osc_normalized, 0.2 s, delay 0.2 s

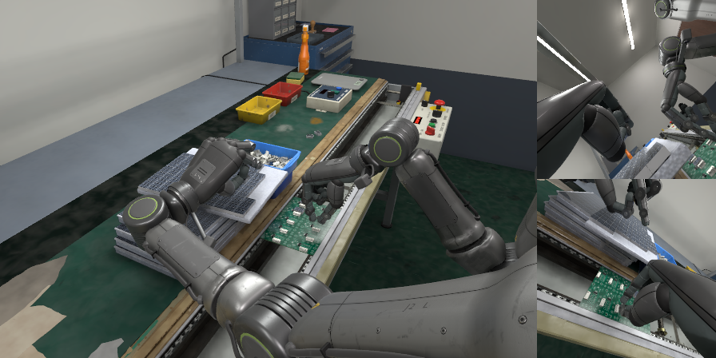R 474 -247 29, 7 -1 -100, 99 -11 7, 0, tips 16 46 147, 21 65 150, 8 52 87, -12 49 76, -25 47 69. L 600 -192 152, -11 -92 -37, 29 33 -90, 0, tips 25 -53 95, 20 -57 148, 7 -52 89, -12 -48 79, -26 -46 72. Camera 257 424 543, 39 -76 -52, -89 -46 1

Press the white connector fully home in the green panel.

[-0.001, 0.001, -0.024, -0.005, 0.006, 0.020, 0.99, 0.003, 0.006, 0.003, -0.005, -0.006, -0.005, 0.000, 0.000, 0.000, 0.000, 0.000, 0.007, -0.001, 0.000, 0.007, 0.000, 0.000, 0.000, 0.000, 0.000, 0.000, 1.00, 0.000, 0.000, 0.000, 0.000, 0.000, 0.000, 0.000, 0.000, 0.000, 0.000, 0.000, 0.000, 0.000, 0.000, 0.000]
